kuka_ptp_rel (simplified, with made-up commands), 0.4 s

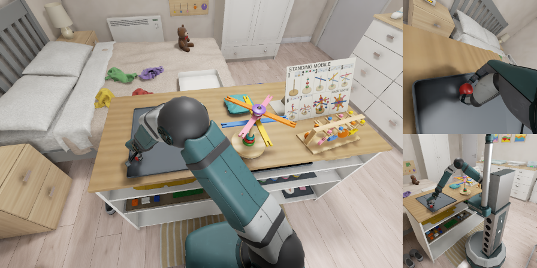R joints -42 45 100 -3 0, 512 423 802, 1 1 -100, 75 66 2, 16, tips 15 25 124, 15 67 126, 7 44 71. Torso joints 577. Base. Head -6 50. Camera 17 166 1525, 64 -6 -77, -10 -100 0

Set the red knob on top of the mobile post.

PTP_REL {A1 0.06, A2 -2.76, A3 0.60, A4 2.15, A5 -0.05}
GRIP(0.7)
SET_middle({middle_x 0.1, middle_y 0.1, middle_z -3.5})
